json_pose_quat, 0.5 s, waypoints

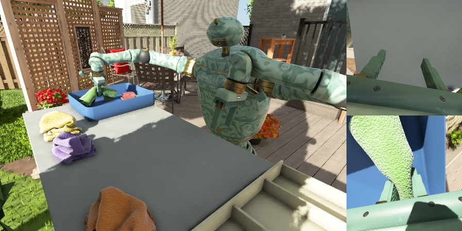R 587 -612 873, 0 -30 -95, 3 -95 30, 24. L 462 244 941, 18 -13 -98, 98 4 17, 70. Base. Camera 975 620 1232, -58 -72 -39, -78 62 1
{"right": {"position": [0.587, -0.612, 0.873], "rotation": [0.153, 0.988, 0.013, -0.004], "gripper": 0.024}, "left": {"position": [0.462, 0.244, 0.941], "rotation": [0.110, 0.694, 0.712, 0.014], "gripper": 0.070}, "base": [0.000, 0.000, 0.000]}

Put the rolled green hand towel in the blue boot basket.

{"right": {"position": [0.578, -0.640, 0.843], "rotation": [0.170, 0.985, 0.012, -0.002], "gripper": 0.023}}
